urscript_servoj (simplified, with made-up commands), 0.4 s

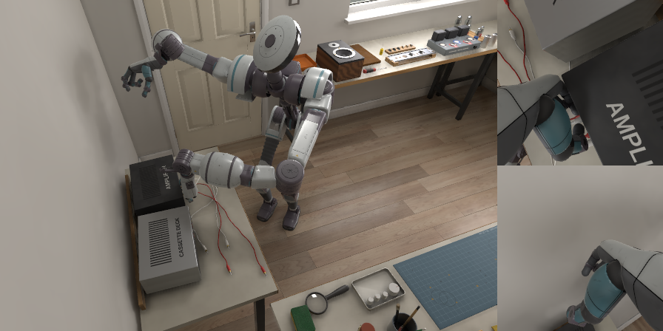R joints 82 101 -11 137 67 -99 132, 531 -504 504, 72 6 -69, 9 -100 1, 43, tips 22 11 152, 23 95 141, 9 54 93. L joints 109 6 -82 87 83 -93 130, 627 -266 68, -48 -51 -72, -44 -57 70, 9, tips 22 -37 133, 26 -79 135, 8 -55 83. Torso joints 347. Base. Camera 1464 499 1277, -64 -32 -70, -42 91 -4
right: servoj([1.4340, 1.7665, -0.1898, 2.3831, 1.1722, -1.7262, 2.3035])
right: rq_move(164)
right: set_thumb([0.022, 0.011, 0.152])
right: set_index([0.023, 0.095, 0.141])
right: set_middle([0.009, 0.054, 0.093])
left: servoj([1.8979, 0.0970, -1.4380, 1.5184, 1.4453, -1.6178, 2.2748])
left: rq_move(235)
left: set_thumb([0.022, -0.037, 0.133])
left: set_index([0.026, -0.079, 0.135])
left: set_middle([0.008, -0.055, 0.083])
set_torso([0.347])
set_base([0.000, 0.000, 0.0000])

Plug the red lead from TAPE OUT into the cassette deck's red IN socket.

right: servoj([1.3620, 1.5056, -0.0768, 2.3565, 1.1585, -1.8689, 2.2737])
right: rq_move(207)
right: set_thumb([0.024, 0.027, 0.133])
right: set_index([0.025, 0.085, 0.135])
left: servoj([1.9090, 0.1198, -1.4234, 1.5353, 1.4590, -1.6339, 2.2689])
left: rq_move(221)
left: set_thumb([0.024, -0.033, 0.133])
left: set_index([0.025, -0.084, 0.135])
left: set_middle([0.008, -0.054, 0.092])
set_base([0.000, 0.000, 0.0003])
